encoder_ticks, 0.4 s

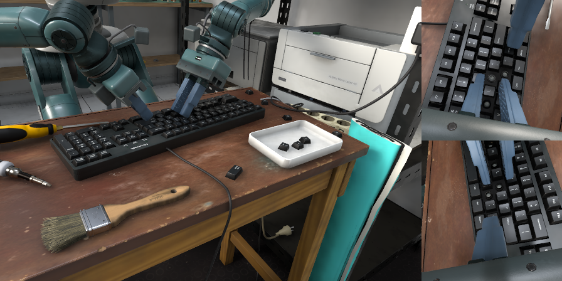R joints 44 43 -59 104 -99 67 -43, 426 -83 34, 1 58 -82, 100 -1 1, 0. L joints 66 31 -86 95 -94 53 -33, 448 -7 36, 1 -57 -82, -100 1 -2, 22. Torso joints 293. Base. Camera 921 -359 289, -64 60 -49, 65 75 7
2550,2532,1375,3230,920,2807,1564,0,2797,2398,1073,3127,978,2652,1669,22,293,0,0,2048

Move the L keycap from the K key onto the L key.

2544,2523,1366,3213,906,2802,1559,0,2794,2395,1072,3119,978,2651,1670,19,292,0,0,2048
